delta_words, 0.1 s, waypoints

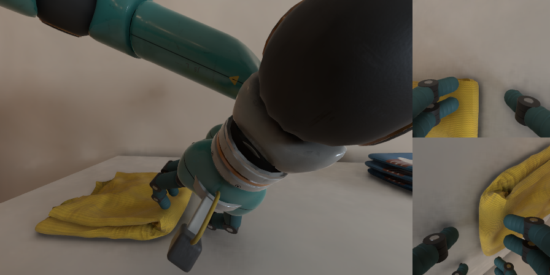R -28 140 230, -39 68 62, -82 -56 10, 45, tips 0 -32 146, 12 31 146, -12 31 147. L -6 139 353, -44 72 53, 82 56 -9, 46, tips 0 32 145, 12 -31 146, -12 -31 146. Base. Head 6 9. Camera 975, 0 15 99, 100 0 0

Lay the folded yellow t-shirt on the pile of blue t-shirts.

R down 1 tipright 1t500500500i500500500m500500500 L up 1 near 1 tipaway 0 open 1t500500500i500500500m500500500 B500500500 E498503
